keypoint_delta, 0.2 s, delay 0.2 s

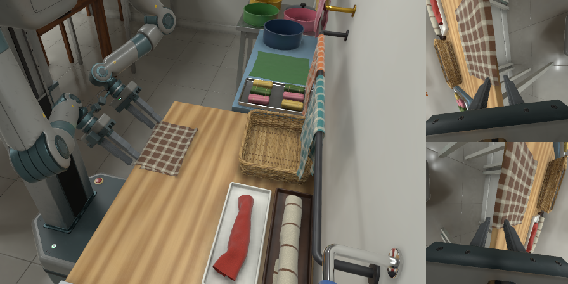R -250 791 794, 72 67 -18, 65 -75 -16, 37. L -201 792 993, 72 66 -19, -64 75 16, 37. Base. Camera 1616, 2 67 75, 100 -3 0

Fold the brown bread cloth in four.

R517494495508492499492511503 L518494495507491498492509502 B500500500
